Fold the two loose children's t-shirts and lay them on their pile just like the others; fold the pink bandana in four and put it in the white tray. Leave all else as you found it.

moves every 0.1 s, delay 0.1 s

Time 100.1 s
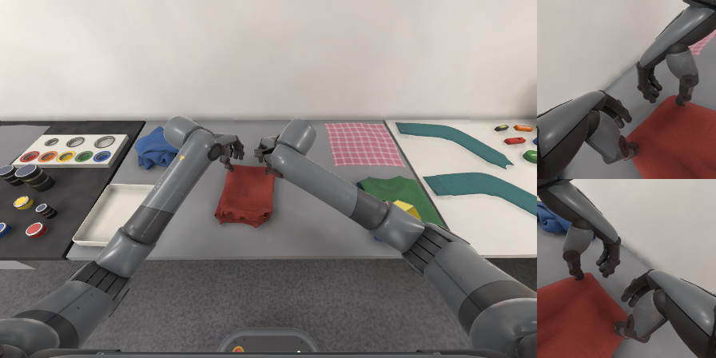C550 R498622367483599500474496597036t517521624i526573625m506573624r485573621e577596284 L472622369517599500464506407036t517480624i526427625m506427625r485426621e420606270 E500550

R500506501 L500507500
R500509502 L500510500
R500510502 L500511500
R499510501 L499511500
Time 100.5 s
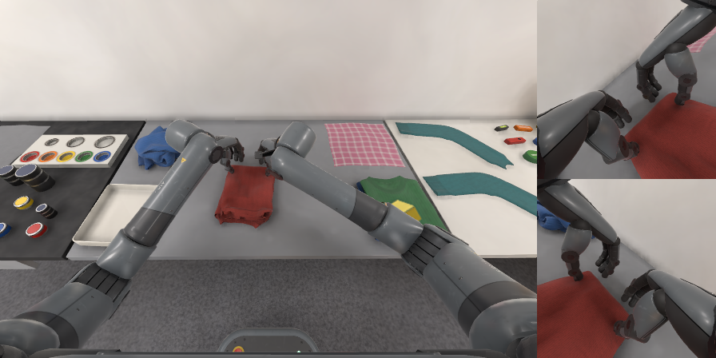C550 R498624368483599500474496597036t517521624i526573625m506573624r485573621e577596284 L472625369517599500464506407036t517480624i526427625m506427625r485426621e420607269 E500550

R499510501 L499511500
R500509501 L500510500
R500506501 L501507500
R500504500
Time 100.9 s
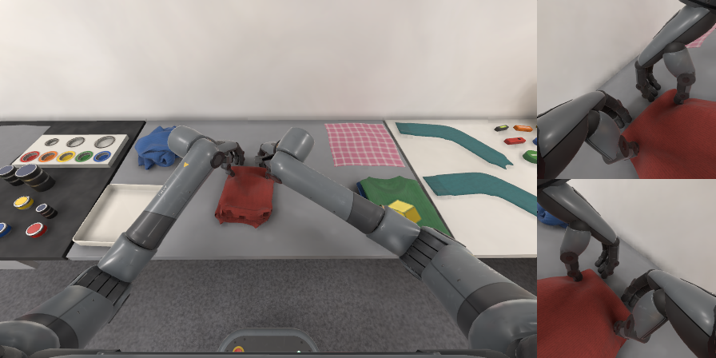C550 R498628368483599500474496597036t517521624i526573625m506573624r485573621e576597283 L472629369517599500464506407035t517479623i526427625m506427625r485426621e420607268 E500550

R500504501
R500504501t500502500r500497500 Lt500499500i500501500m500501500r500504500
Rt501508499i500496500m500498500r500495500 Lt501492499i500504499m500503499r501506500
Rt500504500m500496500r500497500 Lt500497500i500504500m500504500r500504500
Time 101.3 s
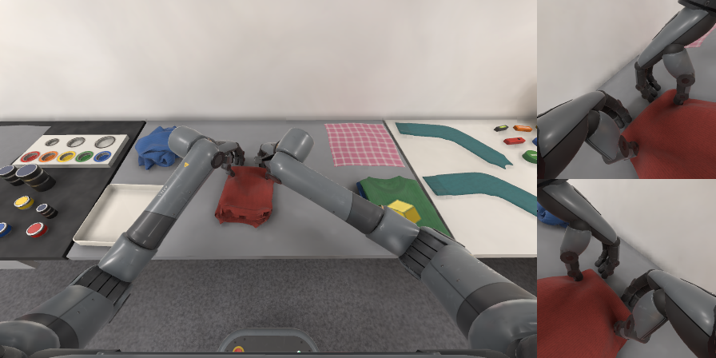C550 R498628369483599500474496597036t517521624i526573625m506573624r485572621e576597283 L472629369517599500464506407034t517478623i526428625m506427625r485428621e420607269 E500550

R500504501t500509498i500496499m500498499r500497500 Lt501491498i500505499m500503499r500503500
Rt501520495i499489498m500494499r500497500 Lt502479494i499511497m500506498r500503500
Rt503529491i499485496m500492498r500496500 L500504501t503470489i499516495m500508497
Rt503528489i499484495m500491498 Lt503473490i499515496m500509498r500503500
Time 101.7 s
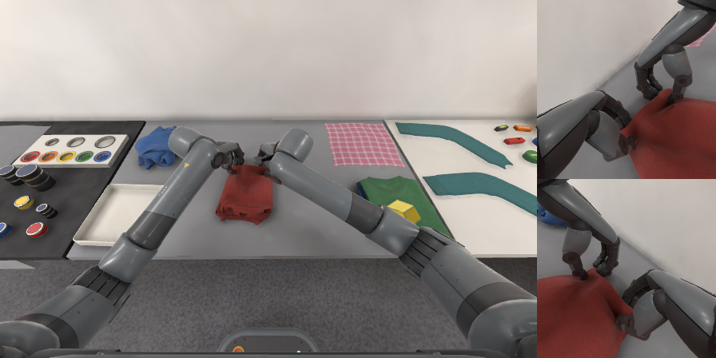C550 R498629369483599500474496597015t518535621i525564623m506568623r486567621e576597283 L472629369517599500464506407013t518464620i525437623m506433623r486433621e420608268 E500550

R500502500t502516493i499489496m500493498r500496500 Lt501486495m500507499r500504500
R500502500t501508498i499492498m500496500r500495500 L500501500t501494499i499508499r500504500
R500502500t500501500i500495499m500498500 L500502500t500499501i500506499m500503500r500505500
R500503500t500498502i500497500m500499501r500497500 L500503500t499503502i500504500m500502501r500504500
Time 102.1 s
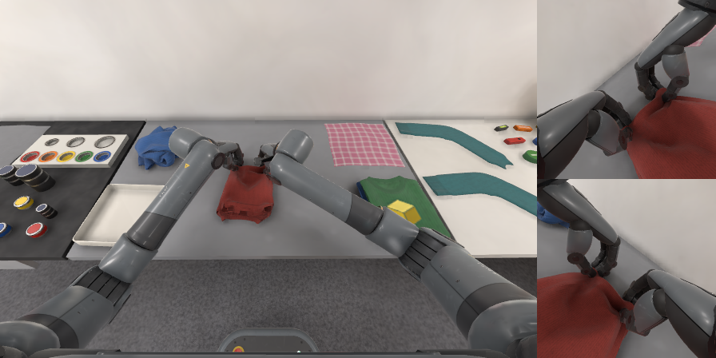C550 R497629369483599500474496597004t518542619i525562623m506564623r486562621e576598283 L472630369517599500464506407000t519454618i525440623m506438622r486437621e420608268 E500550

R499503500t499496502r500497500 L500503500t499505503i500503500r500504500
Rt499495502i500499500 L500504500t499506503i500502500r500503500
R500504499t499494502i500499500 Lt499507503i500501500m500501500r500503500
Rt499494502r500499500
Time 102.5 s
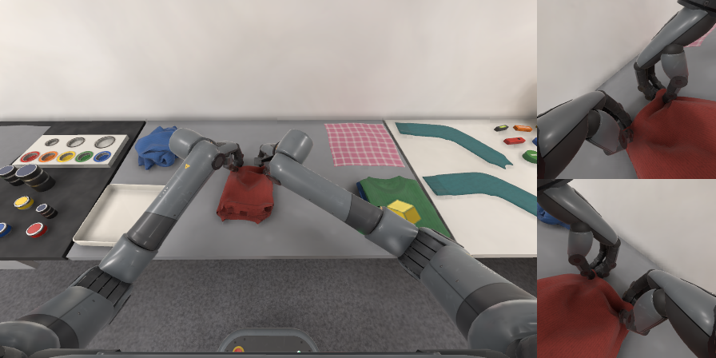C550 R497629369483598500474495597006t518540621i525562624m506563624r486559621e576598283 L472630370517599500464507407001t518457620i525440624m506439624r486442621e420608268 E500550

R500505500t499494502i500500501 Lt499508502i500499500
Rt499494502 Lt499508502
Rt499492502i500501500m500501500r500503500 Lt499509503i500498501m500499501r500497500
R500504500t499490503i500502500m500502501r499506500 Lt498511503i500496501m500497501r499493500
Rt499489503i500503500r499506500 Lt498512503i500496501m500496501r499492500
Rt499489502 L499505499t498513503i500497500m500497500
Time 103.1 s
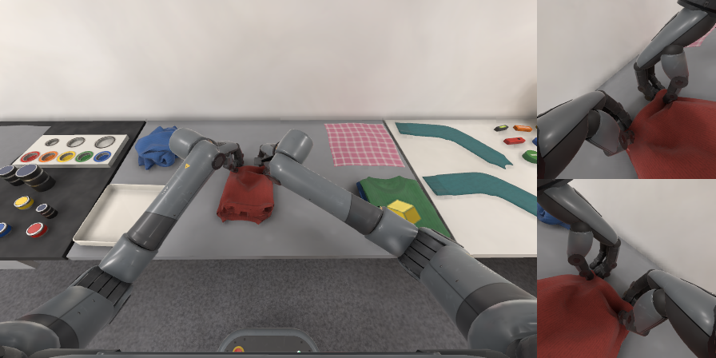C550 R497629369483598500474495597009t518538621i525563624m506564624r486561621e576598283 L472630370517599500464507407006t518460621i525438625m506438625r486441621e420608268 E500550

R500505499t498489502r500502500 Lt498514503
Rt498488502 Lt498515503
Rt498489502 L499505500t498515502
Rt499496501i500498499m500499499r500496500 Lt498508502i500502500m500502500r500501500
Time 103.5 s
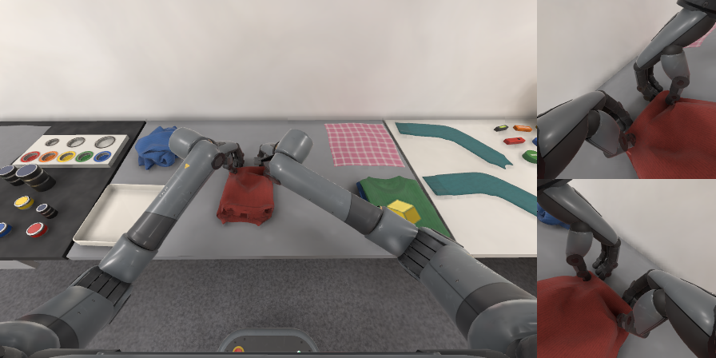C550 R497629369483598500474495597016t518533622i525565625m506565625r486565621e576598283 L472630370517599500464507407014t518466622i525435625m506435625r486435621e420608268 E500550

R501505500t500506499i500494499m500497499r501494500 L500506500t499500500m500501499r500505500
Rt501515496i499491497m500495498 Lt500491498i500506498m500503499r501506500
Rt502521492i499488496m500493497 L499505500t501484495i499509497m500504498
R501504501t502525489i499486495m500492497r500498500 Lt502477491i499513495m500506497r500502500
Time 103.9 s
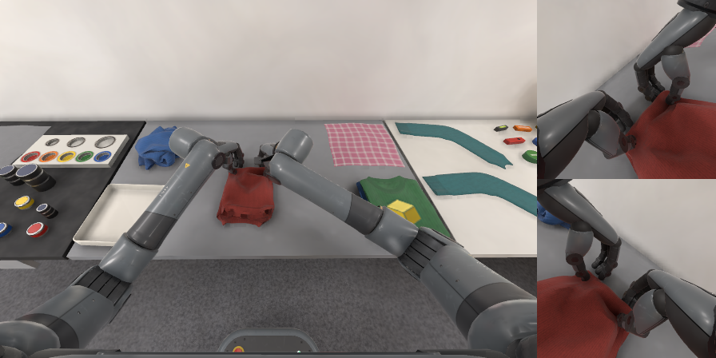C550 R497629369483599500474496597009t518536622i525560624m506562624r486560621e576598283 L472629370517599500464506407013t517467622i525438624m506436624r486439621e420608269 E500550

Lt503476489i499513495m500508497
R501503501t503523489i499486495m500493498 Lt503479490i499513495r500501500
R501504501t503525488i499484494m500492497r500498500 L500503501t503479489i499514494m500506498
Rt503524488m500491497r500498500 L500504501t503479489i499515494m500506498r500502500
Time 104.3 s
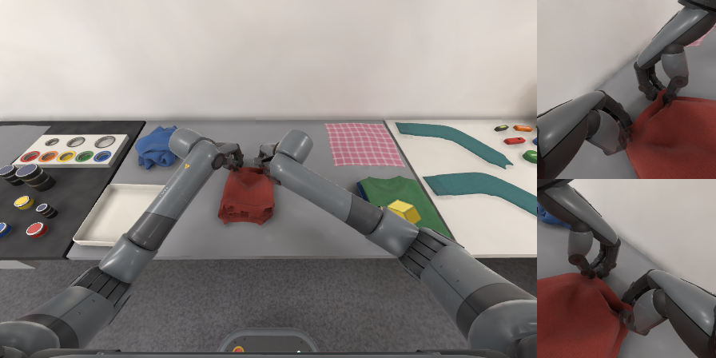C550 R497629369483598500474496597003t518541621i525559623m506560623r486558621e576598283 L472630369517599500464506407000t518456619i525441623m506442622r486441621e420608268 E500550

Rt502523489r500497500 Lt503481491i499515495r500502500
Rt502520491i499486495m500492498 L500504501500500500500t502483493i499514496m500505499r500502500
Rt502518493i499487496m500493498 Lt502486494i499513496m500504499r500502500
Rt501515494i499489496m500494498r500499500 Lt501488495i499511496m500504499r500502500
R501505501t501513495i499490497r500499500 L500505500t501493497i499509497m500503499r500502500
Rt502519492i499486495m500492497 Lt501490496i499510496m500504499
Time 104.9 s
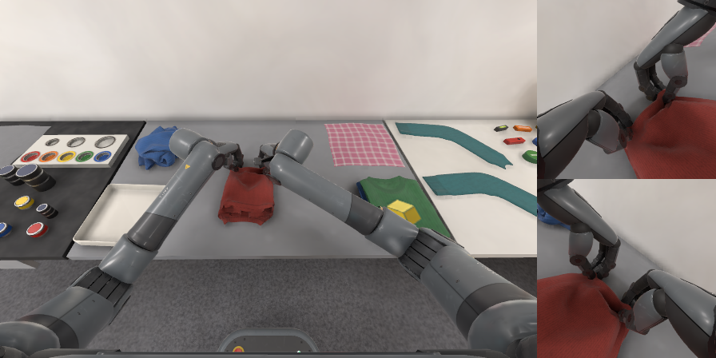C550 R497629369483598500474495597002t518540621i525559624m506559624r487555621e576598283 L472630370517598501464507407000t518455620i525441624m506442623r487445621e420608268 E500550

Rt502521491i499485495r500499500 Lt501488495i499511496
Rt503527487i499482493m500490496 Lt503480491i499516494m500507498
Rt503528486i498481492 Lt503476487i498518492m500508496
Rm500489496r500499500 Li498519492
Rt503529485 Lt504475487m500508496r500501500
Ri498480491m500489495r500499500 L500505501
Rm500489495r500499500 Li498520492
Lm500509496r500501500
Li498521491
Lt504475486
R501505500 Lr500501500
hold
hold
hold
hold
hold
hold
hold
hold
hold
hold
hold
hold
hold
hold
hold
Lm500509496
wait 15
R501505501
R501503501 L499503500
R502501500 L498501500
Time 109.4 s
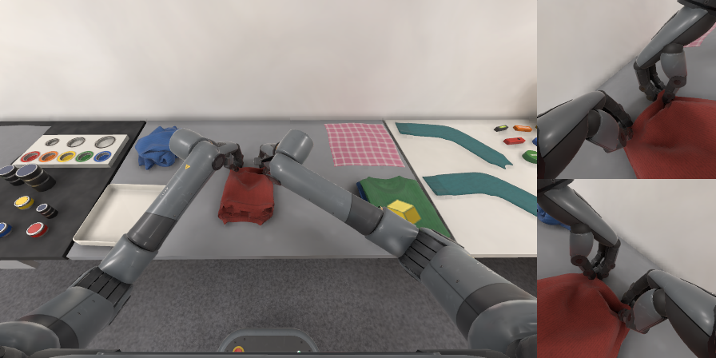C550 R497629369483598500474495597002t518540622i525558624m506558624r487553621e576598283 L472630370517598501464507407000t518455621i525441625m506443624r487448621e420608268 E500550

R503497500500499500500 L497497500499499500500
R504492499500498500500 L497492498499498500500
R503488498500498500500 L496488497499498500500m500509496
R502485498500498500500 L496486496
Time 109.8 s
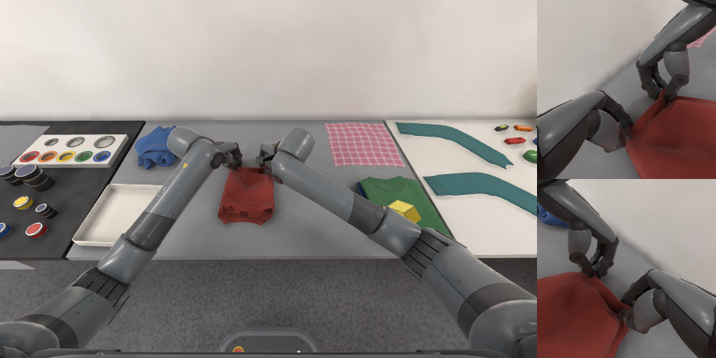C550 R498627368483598500473496596002t518540622i525558624m506558624r487553621e577597282 L472628369517598500466506406000t518455621i525442625m506444624r487448621e420608267 E500550

R503484498500498499500 L497484496500499500500
R503484497500498499500 L499483496500498500500
R504482496r500499500 L499482495
R503480494 L499480493
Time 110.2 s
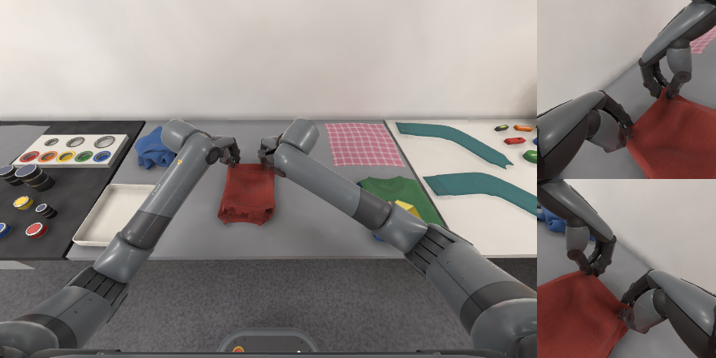C550 R499622367483599499470495595002t518540622i525559624m506558624r487553621e579595284 L471623367518598500467506406000t517454621i525442625m506444624r487448621e419607268 E500550

R503478490 L499478490
R502475488 L500476488
R503473487500500500500 L501474486
R503472486 L501472485
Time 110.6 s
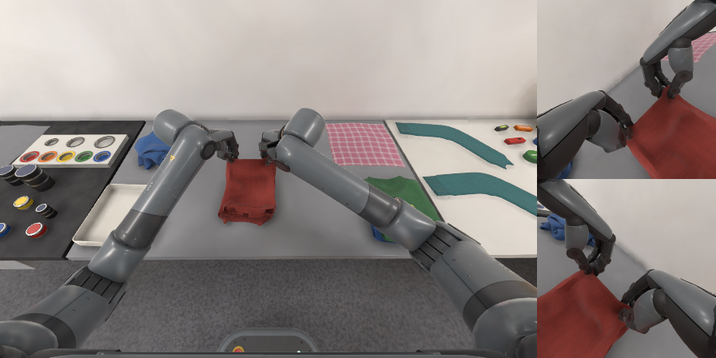C550 R500612363483599499470495595001t518540622i525559624m506558624r487552621e581594284 L471612363518598500468506405000t517454621i525442625m506444624r487448621e418606268 E500550

R503473485 L501472486
R504472486 L502472487
R504472488e506491505 L503472488
R506473490 L504473489
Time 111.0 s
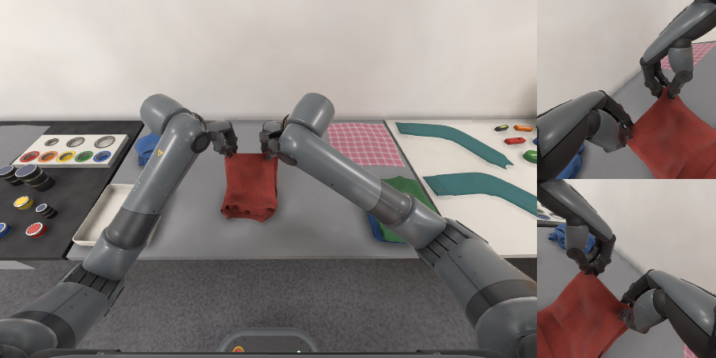C550 R500600357483599500470495595001t518540622i525559624m506558624r487552621e583592285 L472601357518598500468506405000t517454621i525442625m506444624r487448621e417605270 E500550

R508473491 L506474491
R510472492 L509473491
R512472492 L511472491
R514472492 L513472492
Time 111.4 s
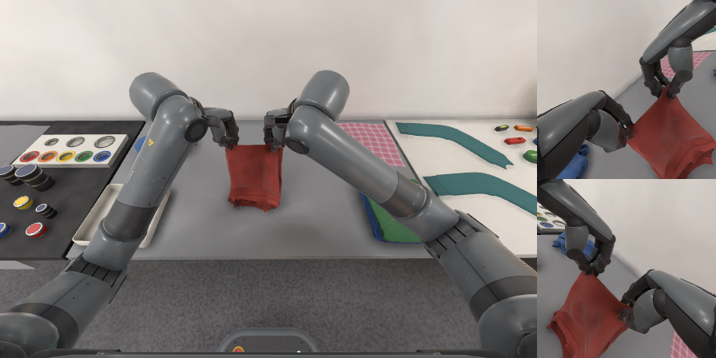C550 R503589353483599500470495595001t518540622i525559624m506558624r487552621e585588287 L474591353518598500468506405000t517454621i525442625m506444624r487448621e419602275 E500550

R516472493 L514472493
R516473494 L515473493
R513478495 L513478494
R510483496 L509483496e502488513
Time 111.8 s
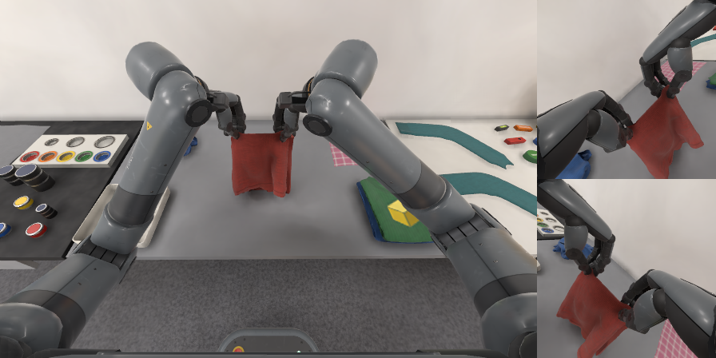C550 R509576349483599500470495595001t518540622i525559624m506558624r487552621e587585288 L481577349517598500468506405000t517454621i525442625m506444624r487448621e422598282 E500550

R506491498 L504491498e497491508
hold
R500499500
hold
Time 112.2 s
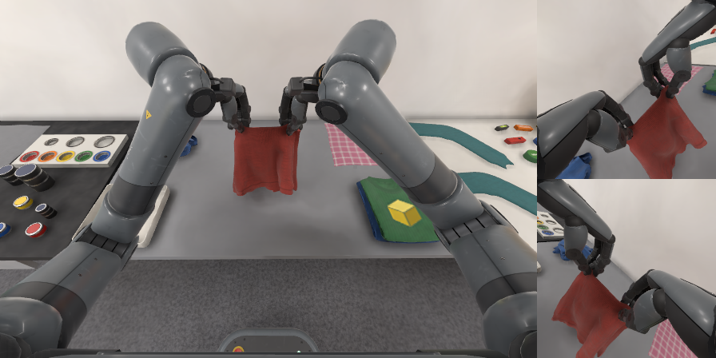C550 R512572348483599500470495595001t518540622i525559624m506558624r487552621e588583289 L483573348517599500468505405000t517454621i525442625m506444624r487448621e423594286 E500550

hold
hold
R501500500
hold
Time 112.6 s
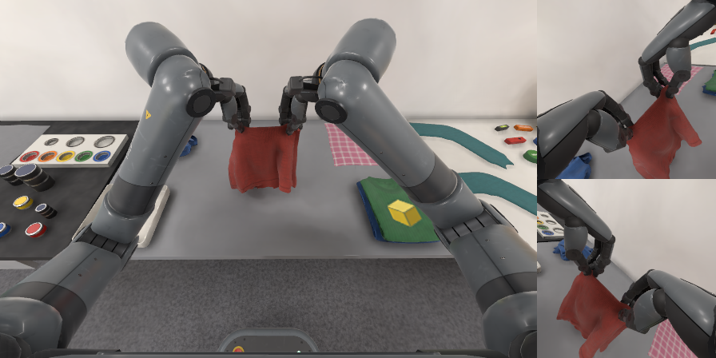C550 R512572348483599500470495595001t518540622i525559624m506558624r487552621e588583289 L483573348517598500468505405000t517454621i525442625m506444624r487448621e423595286 E500550

hold
hold
hold
hold
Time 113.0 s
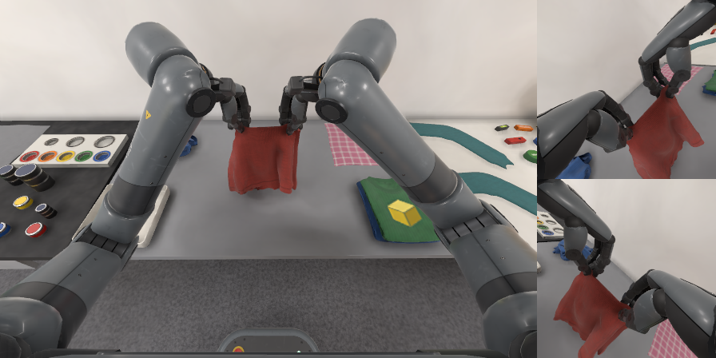C550 R512572348483599500470495595001t518540622i525559624m506558624r487552621e588583289 L483573348517598500468505405000t517454621i525442625m506444624r487448621e423595286 E500550

hold
hold
hold
hold
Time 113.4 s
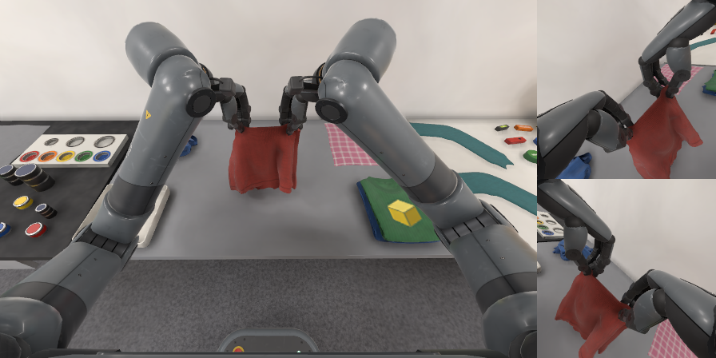C550 R512572348483599500470495595001t518540622i525559624m506558624r487552621e588583289 L483573348517598500468505405000t517454621i525442625m506444624r487448621e423595286 E500550

hold
hold
hold
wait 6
R504499500 L503498501
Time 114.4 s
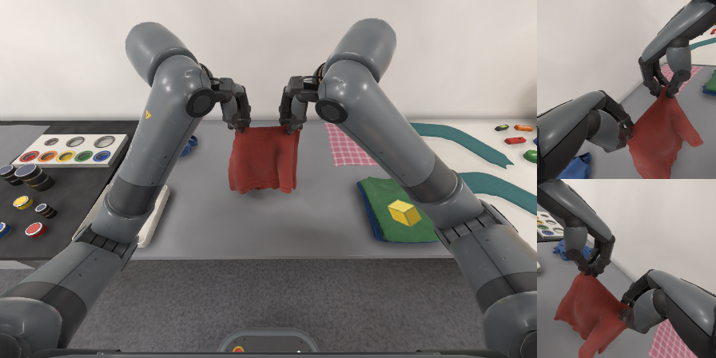C550 R512572348483599500470495595001t518540622i525559624m506558624r487552621e588583289 L483573348517598500468505405000t517454621i525442625m506444624r487448621e423595286 E500550

R508497501 L506496501
R512496501 L510495501
R515494502 L514494502
R518492502 L518492502
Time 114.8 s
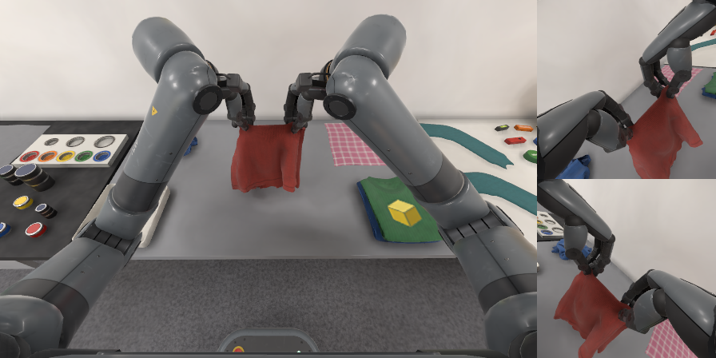C550 R515570349483599500469495595001t518540622i525559624m506558624r487552621e589582288 L487571349517598500468505405000t517454621i525442625m506444624r487448621e424593287 E500550

R522491503500500501500 L522490503
R526490504 L526489503
R529490504 L529490504
R531491504 L530491504
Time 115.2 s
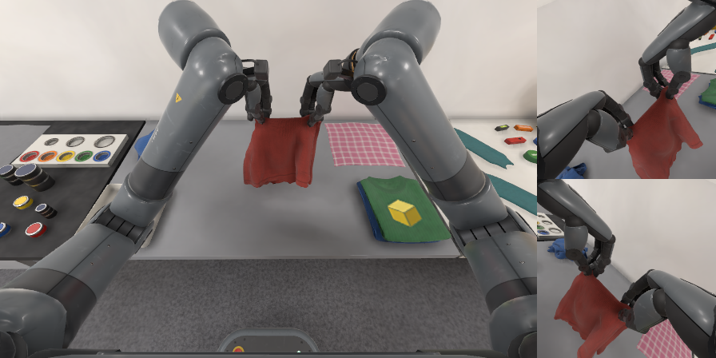C550 R525566350482598500470495595001t518540622i525559624m506558624r487552621e593582286 L497567350517599500468505405000t517454621i525442625m506444624r487448621e430589292 E500550

R531492504 L531492504
R531494505 L531494504
R530496505 L530496505
R531498505 L531497505
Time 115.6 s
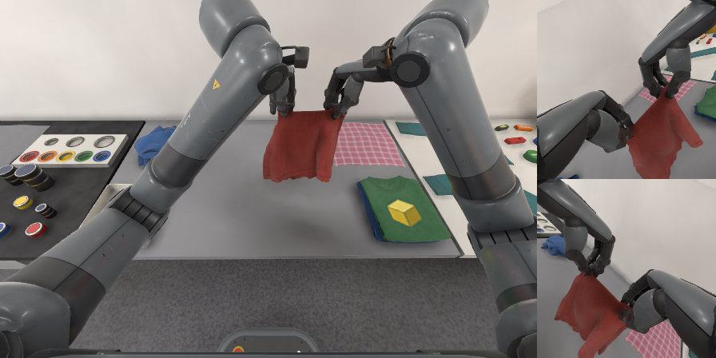C550 R538563352482598500469495595001t518540622i525559624m506558624r487552621e598581282 L510564352517599499468505405000t517454621i525442625m506444624r487448621e438584298 E500550

R531498505 L532497504e513484509
R532497505 L532497505e508480510
R531498505 L531497505e511481509
R531498506 L531498505e510480509
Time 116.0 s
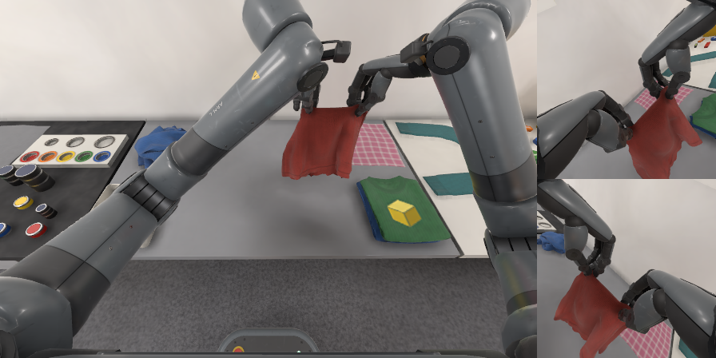C550 R550563354483598500470495595001t518540622i525559624m506558624r487552621e602581278 L522564354517599500468505405000t517454621i525442625m506444624r487448621e444577301 E500550

R532498505 L532498505e510478509
R533499505 L532498506e510476508
R533499505 L533498505e510472508
R532499505500500500500 L533498505e508469507
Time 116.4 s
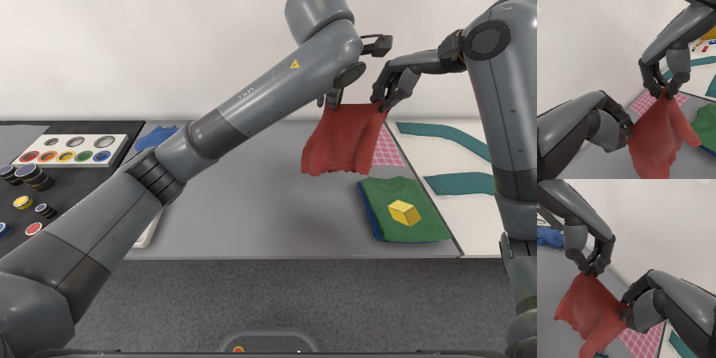C550 R566562356483598500469495595001t518540622i525559624m506558624r487552621e606580275 L538563356517599500468505405000t517454621i525442625m506444624r487448621e449568305 E500550

R531499505 L532499505e511468506
R532499505 L532499505e513467504
R532500505 L531499505500501499500e518475501
R531501505 L531499505e525485497
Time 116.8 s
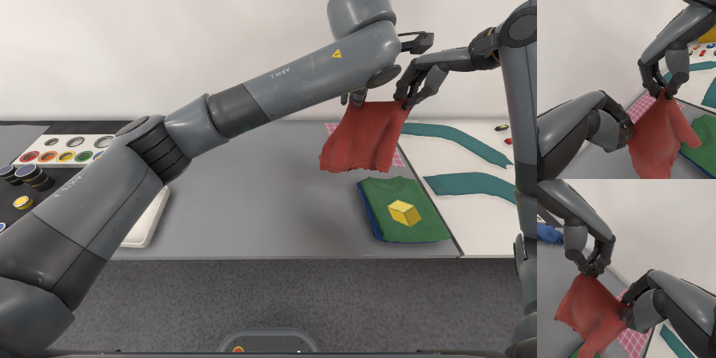C550 R578562358482598500469495595001t518540622i525559624m506558624r487552621e608578273 L550563358517599500468505405000t517454621i525442625m506444624r487448621e455554308 E500550

R531501505 L531501505e530489495
R532501505 L532502505e530490492
R531502504 L531502504e530489491
R528502504 L528502504e529487491
